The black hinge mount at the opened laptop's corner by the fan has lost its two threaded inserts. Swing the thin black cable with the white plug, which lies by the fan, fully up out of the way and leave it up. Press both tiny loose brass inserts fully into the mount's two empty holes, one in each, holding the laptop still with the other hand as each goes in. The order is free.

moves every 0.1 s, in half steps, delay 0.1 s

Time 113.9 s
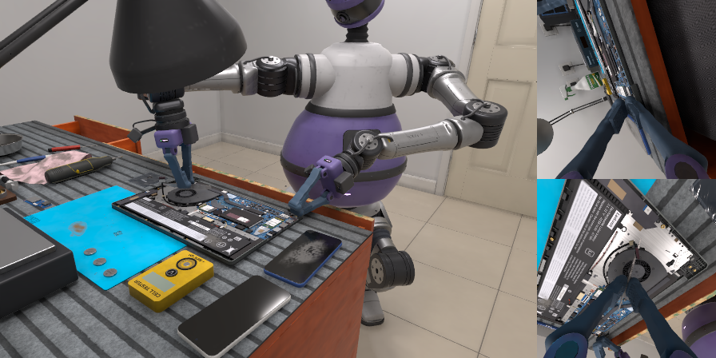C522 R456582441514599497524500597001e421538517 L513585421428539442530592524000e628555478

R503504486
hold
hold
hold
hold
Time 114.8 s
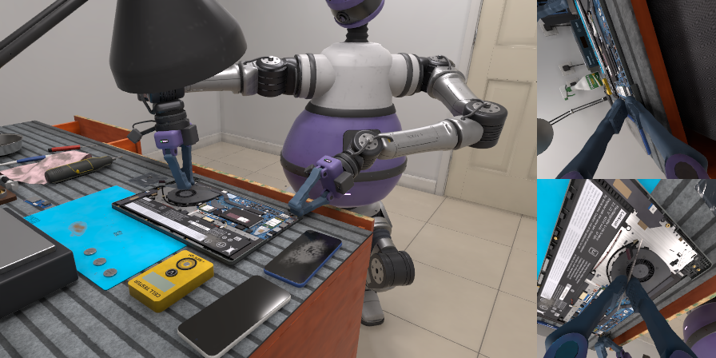C522 R457582440514599497524500597001e421538516 L513585421428539442530592524000e628555478

R516502503
R512502498
R508502497
hold
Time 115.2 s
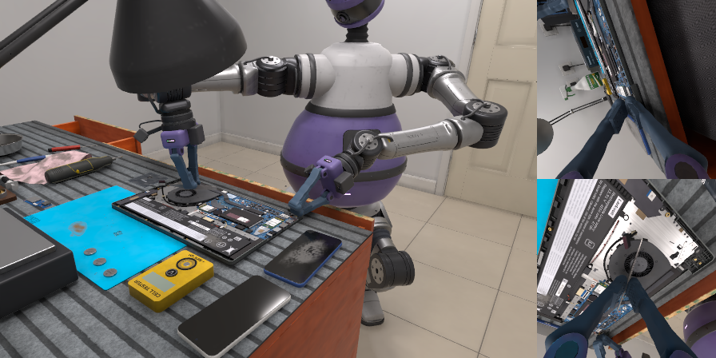C522 R460582441514599497524500597001e422538515 L513585421428539442530592524000e628555478

hold
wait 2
R499492498
R499484498
R500474500
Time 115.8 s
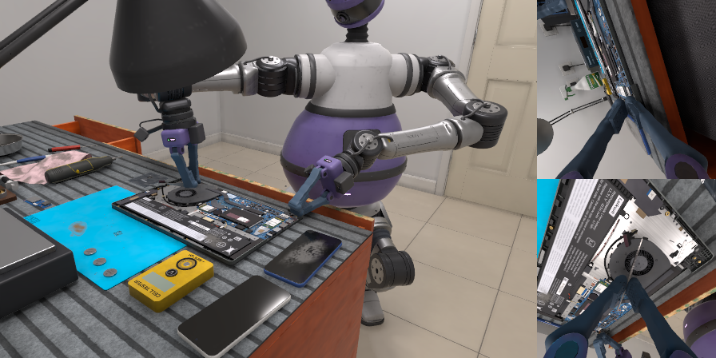C522 R460580441514599497524500597001e422538515 L513585421428539442530592524000e628555478

R500470500
R499478498500504500500
R499492498500512500500
R500496500500526500500
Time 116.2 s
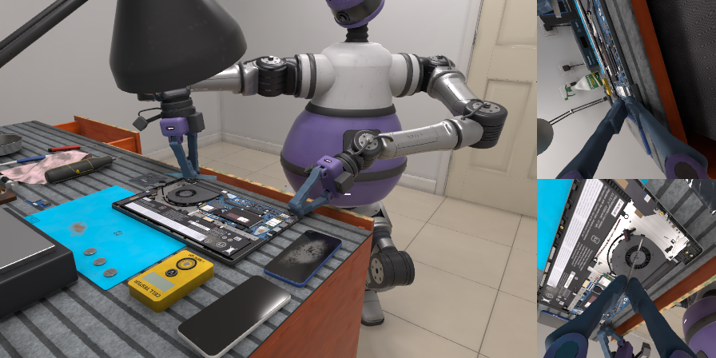C522 R460575441514599496526500596001e422538514 L513585421428539442530592524000e628555478

R498496501501540502500
R496496501501546502500
R497496503500550500500
R494496506502552499500
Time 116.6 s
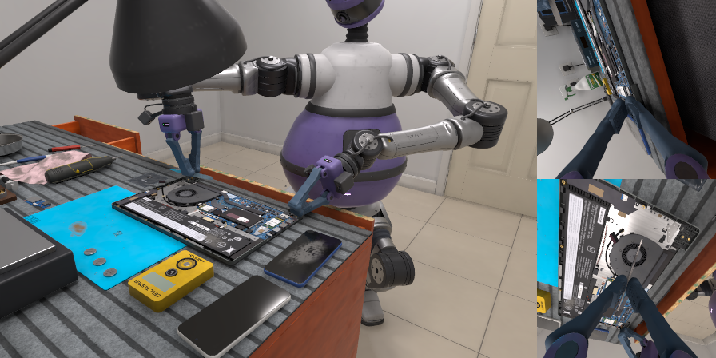C522 R459574441511599493554500584001e421538516 L513585421428539442530592524000e628555478

R492494507502554499500
R491494510500560500500
R488494515500564500500
R485494518502568499500
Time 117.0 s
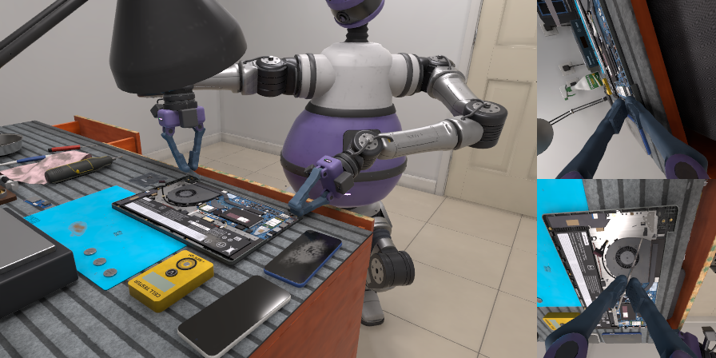C522 R457573444506599488588500547001e420536520 L513585421428539442530592524000e628555478

R482494521503572501500
R480496526503574501500
R475496532502576499500
R471498538502580499500
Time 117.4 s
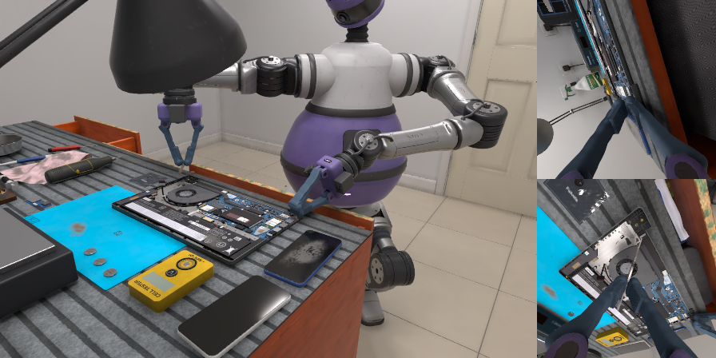C522 R453571449500599488600500499001e419535524 L513585421428539442530592524000e628555478

R468500541502582499500
R467502544502582499500e494492543
R468504546502582499500e497494544
R468508546502580499500e498490547
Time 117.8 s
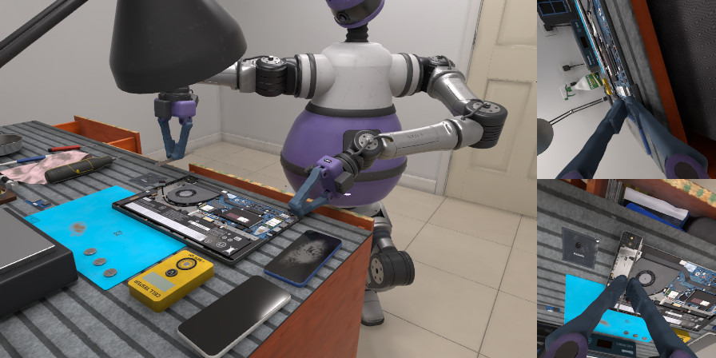C522 R446571458494599491581500441001e418532534 L513585421428539442530592524000e628555478

R466512548502578499500e501484549
R468514546502576499500e502486546
R468514541500574500500e503490539
R471516538500570500500
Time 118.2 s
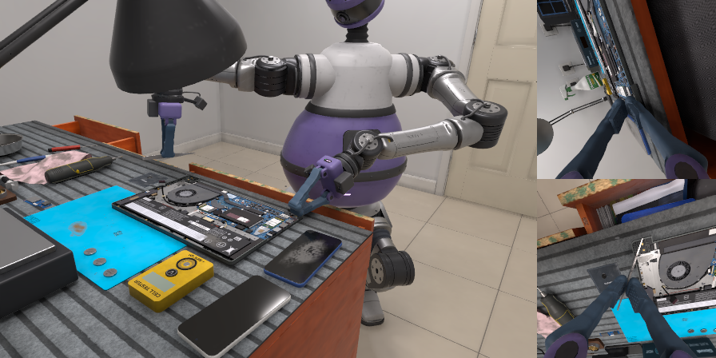C522 R439574469490599497533500406001e418529544 L513585421428539442530592524000e628555478

R477518536502566499500
R479520531502560499500
R481520524500556500500
R486522520500554500500
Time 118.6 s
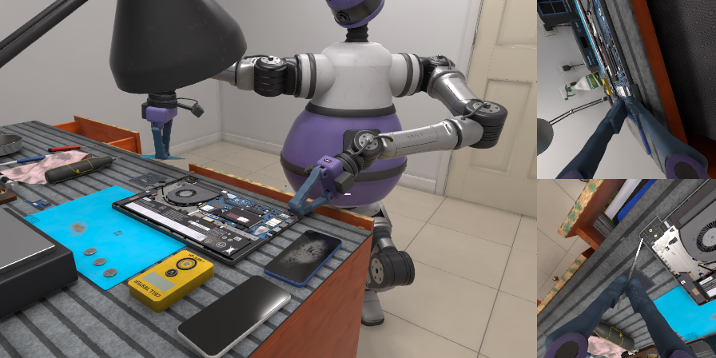C522 R434578476490599502484500401001e419527552 L513585421428539442530592524000e628555478

R489520517500552500500
R492518513500548500500e502500510
R493518511499544498500e501506508
R496518506499530498500e501500504
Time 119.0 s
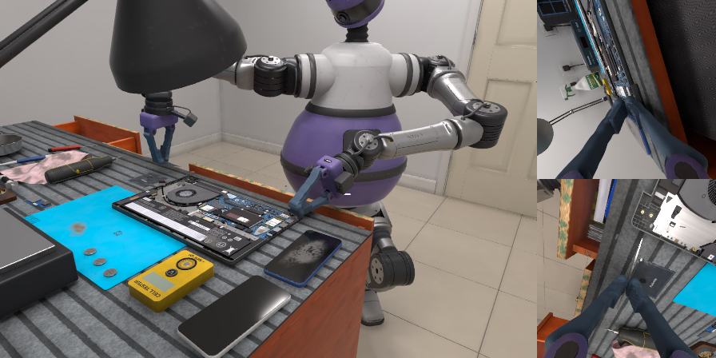C522 R432582480492600505448500415001e420525555 L513585421428539442530592524000e628555478

R497516503500518500500
R497514503
R499512503
R500512500
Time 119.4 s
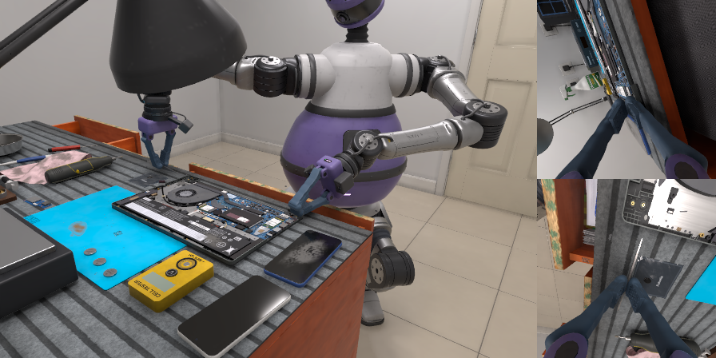C522 R431586481493600506438500422001e420525556 L513585421428539442530592524000e628555478

R500512500
R498512501
R499510498
R499508498
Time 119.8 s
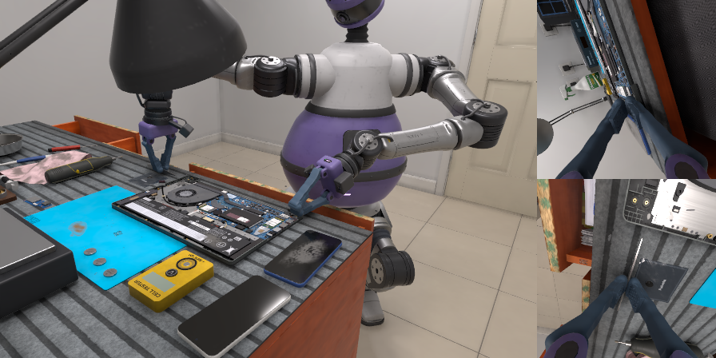C522 R431588481493600506438500421001e420525556 L513585421428539442530592524000e628555478

hold
hold
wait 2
R500502500500500500510
R500502500500500500508
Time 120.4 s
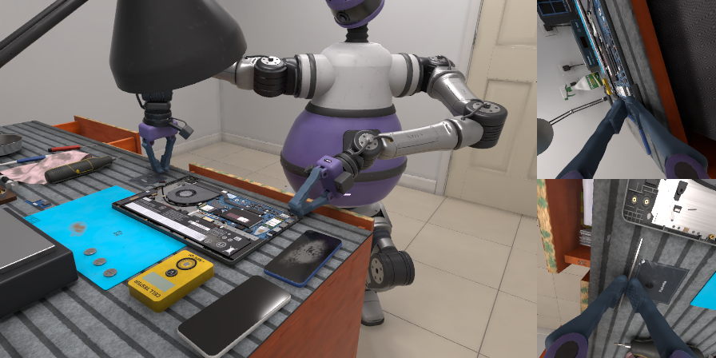C522 R431589481493600506438500421001e420525556 L513585421428539442530592524000e628555478

hold
hold
R499500498500500500503
hold
R500500500
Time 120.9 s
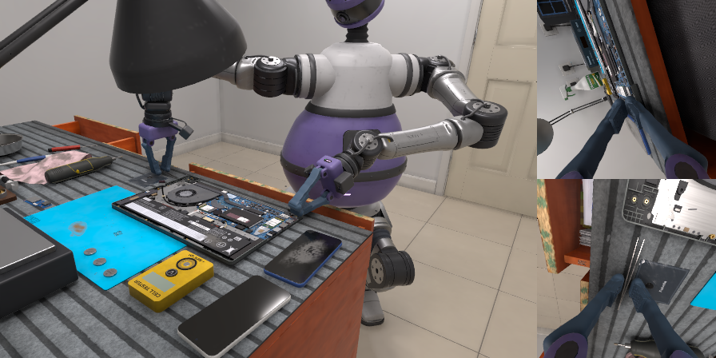C522 R431589481493600506438500421011e420525556 L513585421428539442530592524000e628555478

hold
hold
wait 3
R499494498
R499486498
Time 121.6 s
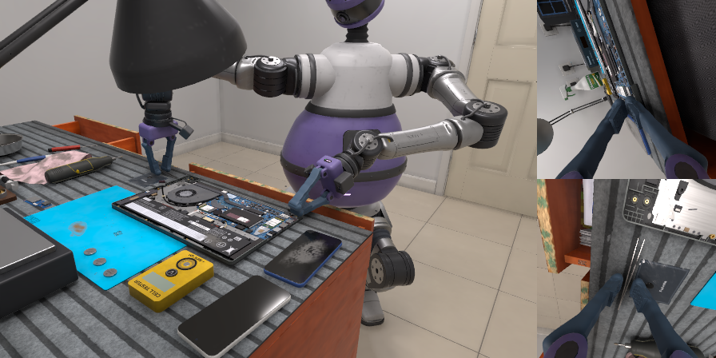C522 R431589481493600506438500421014e420525556 L513585421428539442530592524000e628555478

R500480500
R502476499499500498486
R512482491492492495500
R524492483481484490500
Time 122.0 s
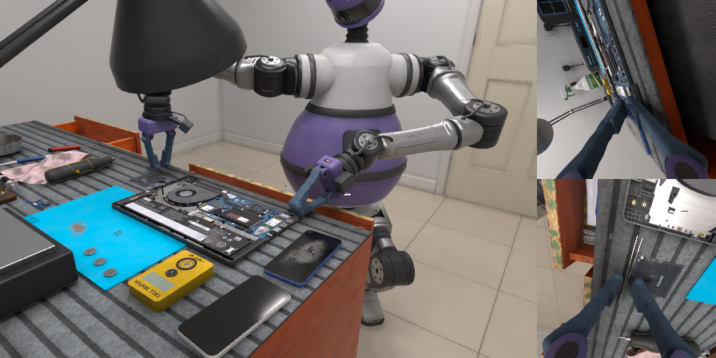C522 R431585481493600506438500421014e420525557 L513585421428539442530592524000e628555478

R539496473478480487500
R551494465476480485500
R556494461476478485500e498520501
R554494461476478485500
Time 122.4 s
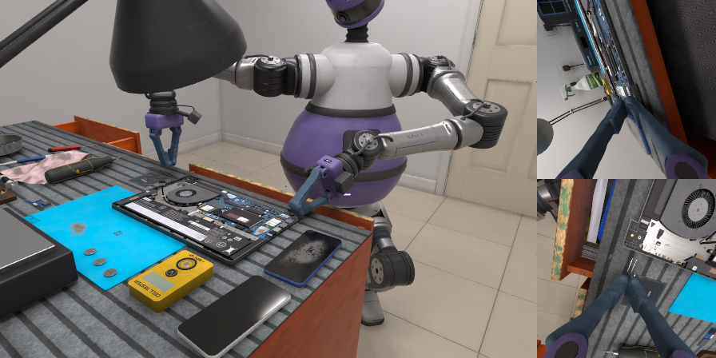C522 R439583475502599489449492414000e421526560 L513585421428539442530592524000e628555478

R544496469476480485500
R531496480480482486500
R513498489488490491500
R502500495
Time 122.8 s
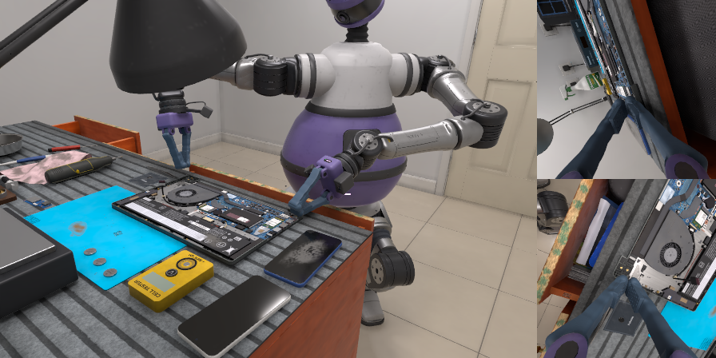C522 R449581469517595473462481409000e421529561 L513585421428539442530592524000e628555478

hold
R500500500500500500500
hold
hold
hold
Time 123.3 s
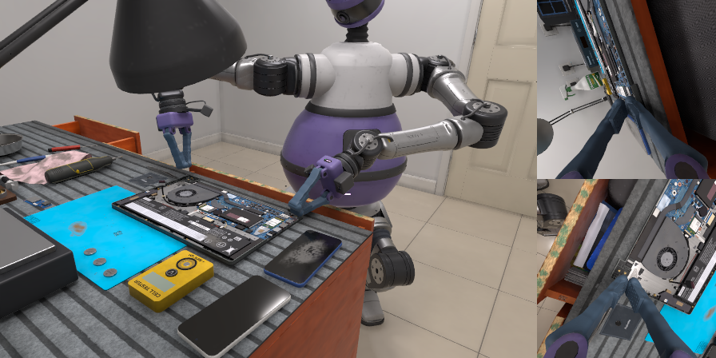C522 R449581468517594472463480409000e421529562 L513585421428539442530592524000e628555478

R515514495
R528526490
R526526491
R517518494
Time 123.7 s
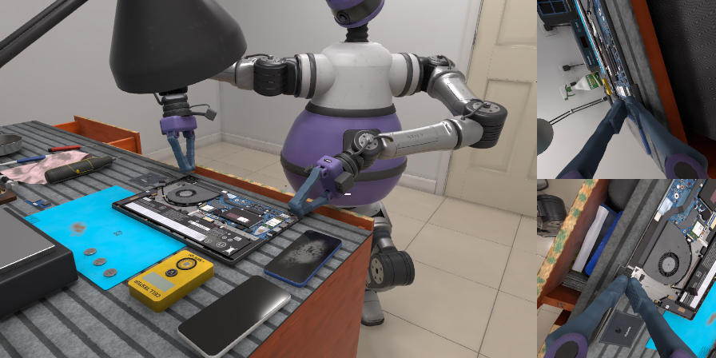C522 R452584467517595472463480409000e420529559 L513585421428539442530592524000e628555478

R508512497
R502510499
R500508500
R500510500
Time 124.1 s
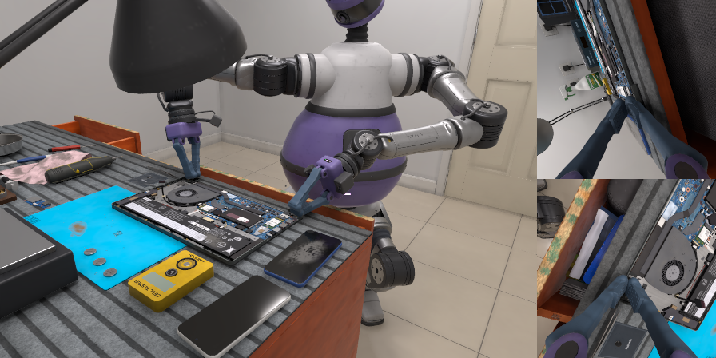C522 R455587467517595472463480409000e420529558 L513585421428539442530592524000e628555478

R500514500
R500520500
R500526500
R500532500
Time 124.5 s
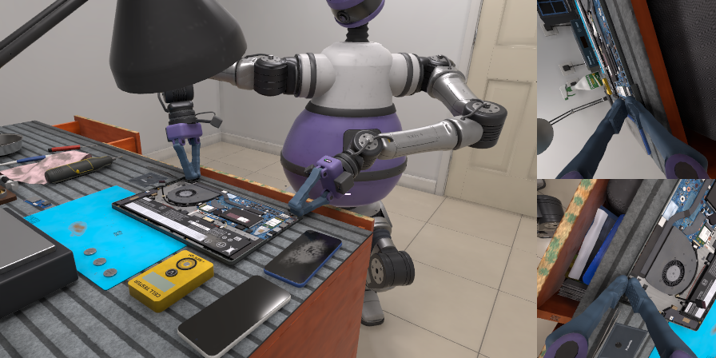C522 R455588467517594471463479410000e420528558 L513585421428538442530592524000e628555478

hold
hold
R500516500
R500502500
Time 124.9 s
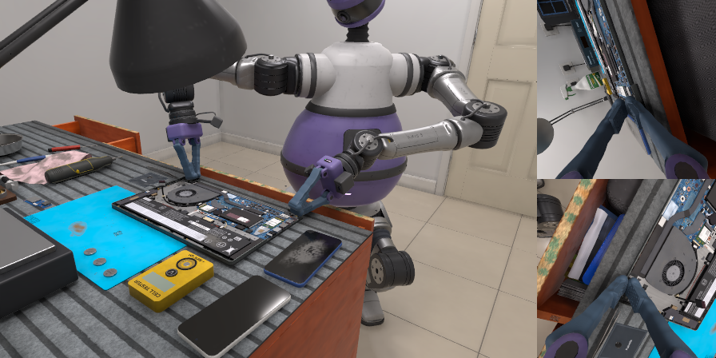C522 R455588467516594471463479410000e420528558 L513585421428538442530592524000e628555478

R500494500
R499490498
R495492491
R491496486
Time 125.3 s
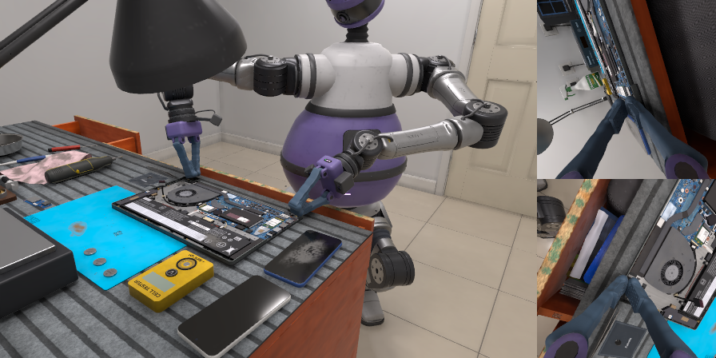C522 R455586467517595472463480409000e420529558 L513585421428539442530592524000e628555478

R493502488
R495506491
R499508496
R499508498
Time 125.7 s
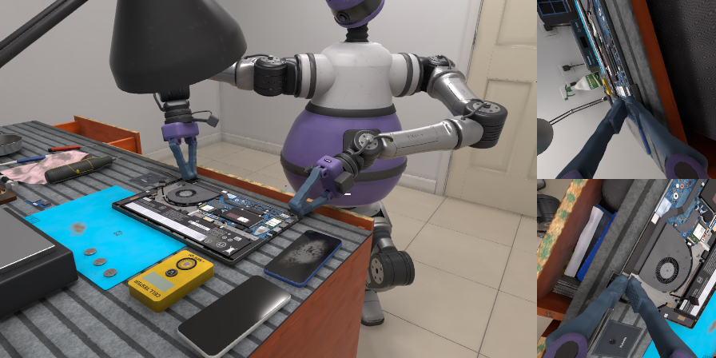C522 R453587464517595472463480409000e420529556 L513585421428539442530592524000e628555478

R500508500
R500510500
R500514500
R500522500e499506498
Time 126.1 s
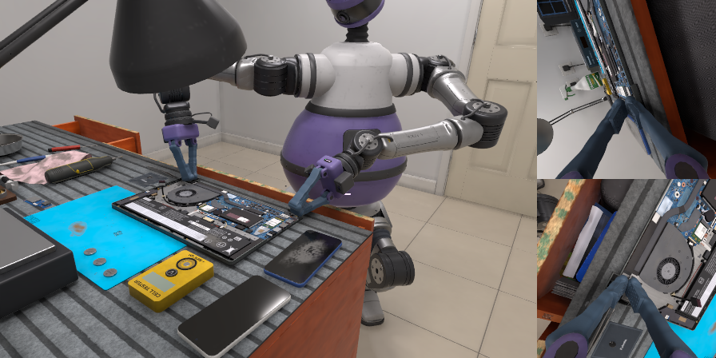C522 R453587464517594472463480409000e420529556 L513585421428539442530592524000e628555478

R500528500e498508501
R500532500
R500534500
hold
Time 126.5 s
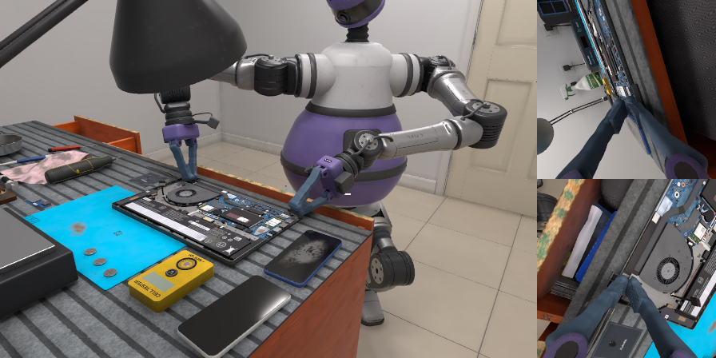C522 R453588464517594471463479410000e419529556 L513585421428538442530592524000e628555478

hold
R500518500
R500502500
R498492501
R496484501
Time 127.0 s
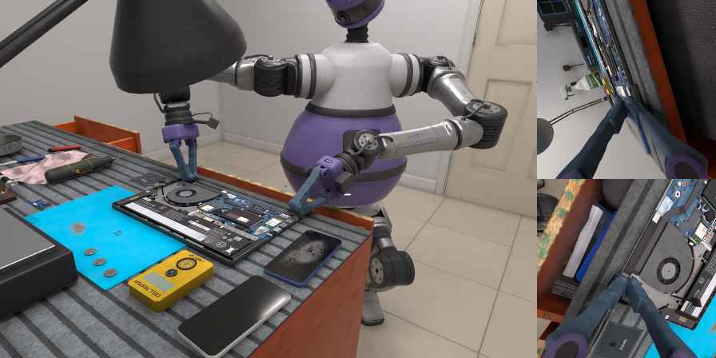C522 R453587464517595472463480409000e419530556 L513585421428539442530592524000e629555478

R488478509
R481474513
R479476514
R483484512
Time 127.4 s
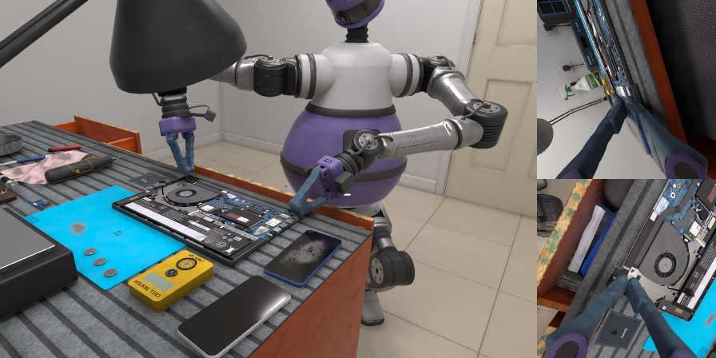C522 R451583466517595472463480409000e420529559 L513585421428539442530592524000e628555478

R489492506
R496498501
hold
hold
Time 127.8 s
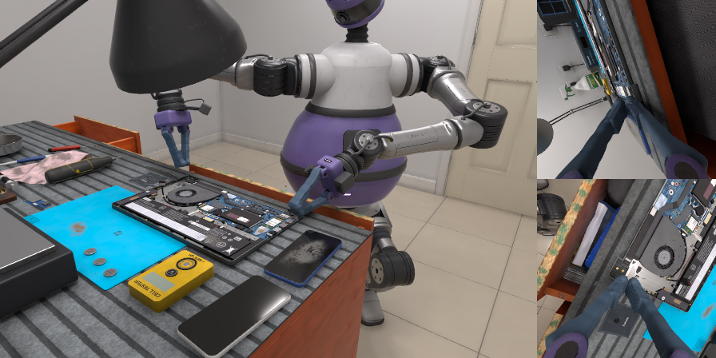C522 R448580468517594472463480409000e421529561 L513585421428539442530592524000e628555478

hold
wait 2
R499504498
hold
hold
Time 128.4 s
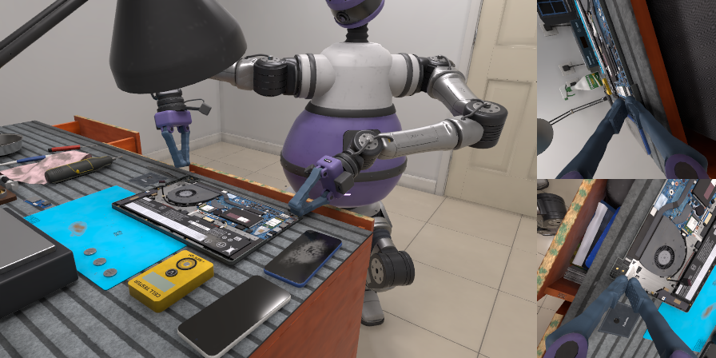C522 R448581468517595472463480409000e421529561 L513585421428539442530592524000e628555478

hold
R500492500504498499500 L502496499
R500482500508498497540 L504482499
R499472503509498497540 L508458504
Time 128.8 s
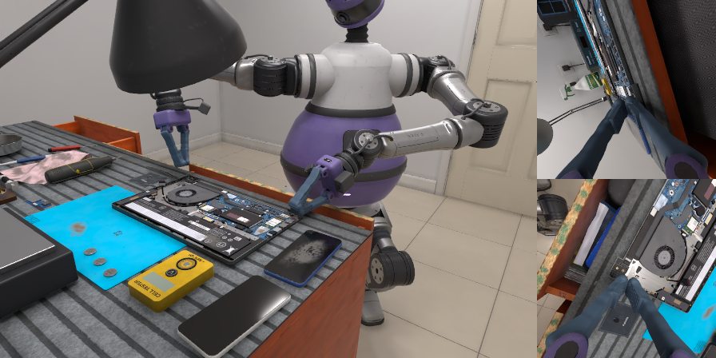C522 R448579468518595474463482409000e421529561 L513585421428539442530592525000e629555478

R494464506509498497540 L512442510e516458492
R491458510511496496540 L524432519e531448493
R486454514511496496540 L534428528500500500540e541452496
R482458515511498496540 L539434533500500500540e547458500
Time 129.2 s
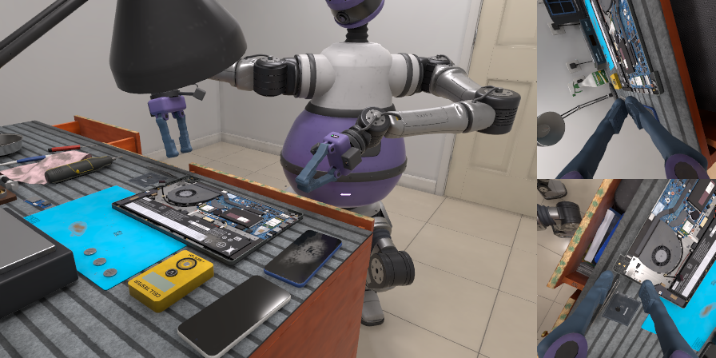C522 R446569470522596483465491407057e420529557 L519569425429539442530592525000e636544477

R482466515511498496540e498506488 L542444534500500500540e551464505
R485476512509496497519 L535458528500500500540
R489484510508496497500 L526472520500500500540
R494492506506498500500 L513486512500500500540
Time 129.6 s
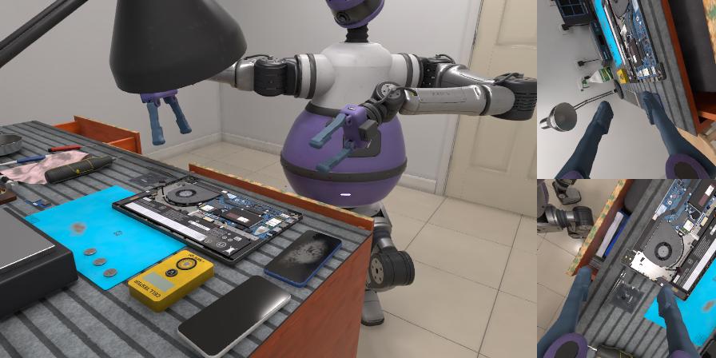C522 R443563473525596490467499405100e419530555 L527559431429539442530592524060e645538478

L503498503500500500540
R499502498
hold
hold
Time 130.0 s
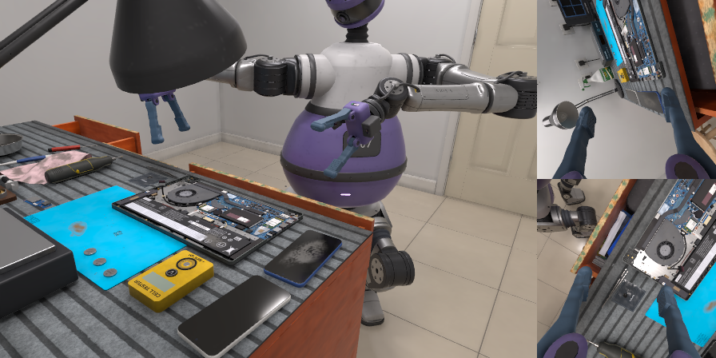C522 R443563473524597492468500405100e419530554 L527559432429539442530592524100e645538478

hold
hold
hold
hold
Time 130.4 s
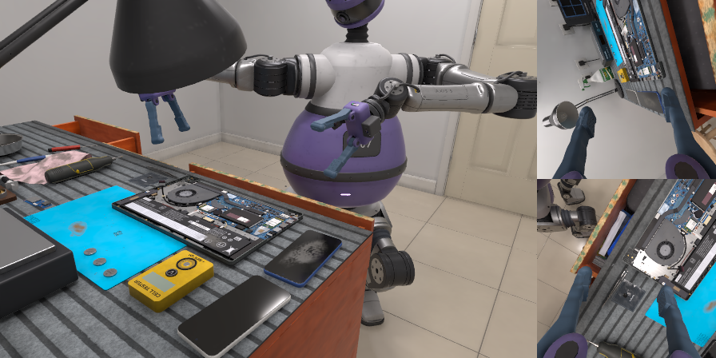C522 R443563473524597492468500405100e419530554 L527559432429539442530592524100e645538478

hold
hold
hold
hold
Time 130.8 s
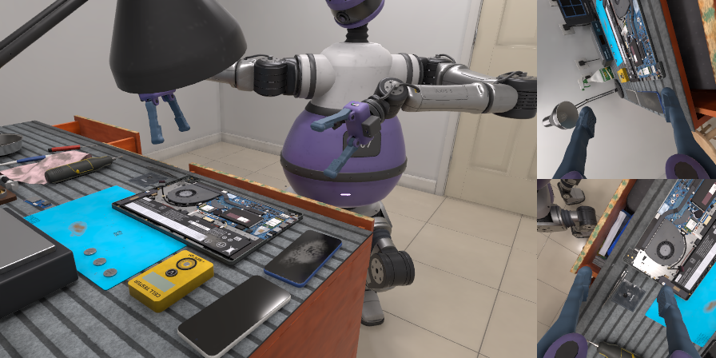C522 R443563473524597492468500405100e419530554 L527559432429539442530592524100e645538478

done
